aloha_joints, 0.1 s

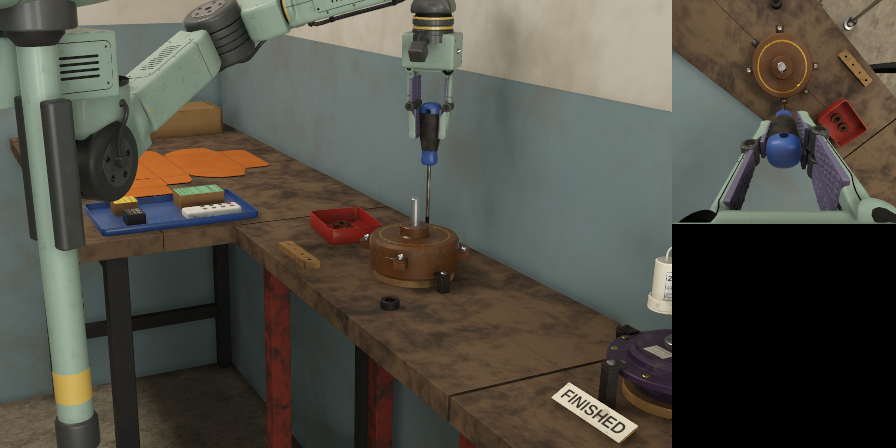R joints -22 112 77 81 71 105 96, 732 -197 1025, 2 1 -100, -35 94 0, 31. Torso joints 604. Base. Camera -400 -1068 1282, 69 66 -28, 69 -72 0
[-0.392, 1.955, 1.347, 1.410, 1.234, 1.837, 1.683, 0.26, 0.604, 0.000, 0.000, 0.000]

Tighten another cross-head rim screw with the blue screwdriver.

[-0.392, 1.997, 1.397, 1.398, 1.186, 1.808, 1.199, 0.18, 0.604, 0.000, 0.000, 0.000]
